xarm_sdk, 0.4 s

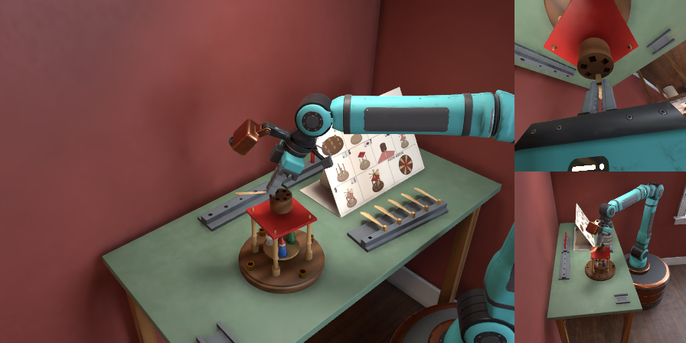R 532 356 256, 30 35 -89, -75 66 0, 8. Camera -178 1022 961, 63 -55 -56, -68 -74 -4
arm.set_servo_cartesian([532.5, 355.5, 255.6, 179.8, 27.5, -131.1])
arm.set_gripper_position(60)

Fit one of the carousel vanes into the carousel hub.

arm.set_servo_cartesian([532.4, 355.5, 255.4, 179.8, 27.4, -131.1])
arm.set_gripper_position(176)
